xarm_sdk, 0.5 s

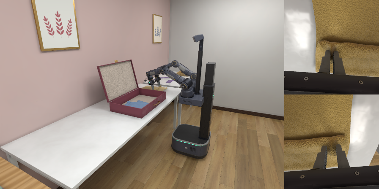R 572 -187 824, -31 0 -95, -1 -100 0, 19. L 573 27 824, -31 1 -95, -1 -100 0, 6. Base. Camera -423 2139 1501, 46 -83 -31, -88 -48 -2
right.set_servo_cartesian([571.9, -186.7, 824.4, -179.9, 18.1, -0.3])
right.set_gripper_position(149)
left.set_servo_cartesian([572.9, 26.6, 824.4, -179.8, 17.8, -0.3])
left.set_gripper_position(43)
base.move(0.0, 0.0, 0.0)

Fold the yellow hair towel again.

right.set_servo_cartesian([579.9, -196.0, 827.6, -180.0, 15.6, -0.4])
right.set_gripper_position(295)
left.set_servo_cartesian([581.3, 36.6, 827.6, -179.9, 15.4, -0.3])
left.set_gripper_position(297)
base.move(0.0, -0.1, 0.0)
